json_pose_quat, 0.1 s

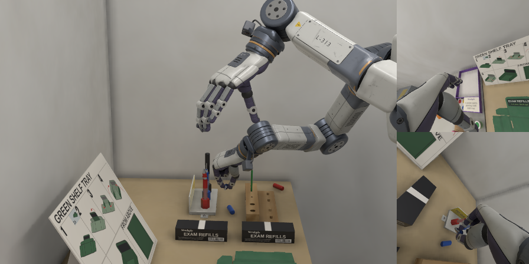R 402 -466 119, -19 -33 -92, 76 -65 8, 1, tips 15 34 125, 16 57 126, 7 44 68, -10 42 61, -22 41 55. L 625 -9 452, 0 0 -100, -100 0 0, 96, tips 15 12 123, 21 -106 124, 4 -106 125, -13 -107 122, -28 -104 102. Base. Camera 1090 915 718, -38 -88 -27, -92 40 0
{"right": {"position": [0.402, -0.466, 0.119], "rotation": [0.114, 0.894, 0.403, -0.157], "gripper": 0.001, "thumb": [0.015, 0.034, 0.125], "index": [0.016, 0.057, 0.126], "middle": [0.007, 0.044, 0.068], "ring": [-0.010, 0.042, 0.061], "little": [-0.022, 0.041, 0.055]}, "left": {"position": [0.625, -0.009, 0.452], "rotation": [0.000, 0.707, -0.707, 0.000], "gripper": 0.096, "thumb": [0.015, 0.012, 0.123], "index": [0.021, -0.106, 0.124], "middle": [0.004, -0.106, 0.125], "ring": [-0.013, -0.107, 0.122], "little": [-0.028, -0.104, 0.102]}, "base": [0.000, 0.000, 0.000]}

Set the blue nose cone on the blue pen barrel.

{"right": {"position": [0.401, -0.481, 0.159], "rotation": [0.125, 0.929, 0.342, -0.066], "gripper": 0.000, "thumb": [0.015, 0.040, 0.123], "index": [0.017, 0.052, 0.124], "ring": [-0.010, 0.042, 0.060], "little": [-0.021, 0.041, 0.054]}, "left": {"position": [0.625, -0.008, 0.452]}}
